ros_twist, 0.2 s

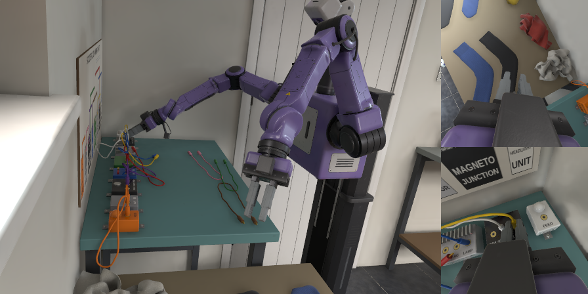R 639 -488 881, 79 -21 -58, -25 -97 1, 10. L 464 447 994, 35 42 -84, 77 -64 0, 20. Base. Camera 776 1059 1349, -32 -90 -31, -95 30 11

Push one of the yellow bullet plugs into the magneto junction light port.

right_twist: {linear: {x: 0.000, y: 0.000, z: 0.000}, angular: {x: 0.00, y: 0.00, z: 0.00}}
right_gripper: {position: 0.000}
left_twist: {linear: {x: 0.000, y: 0.000, z: 0.000}, angular: {x: 0.00, y: 0.00, z: 0.00}}
left_gripper: {position: 0.020}
cmd_vel: {linear: {x: 0.000, y: 0.000}, angular: {z: 0.00}}
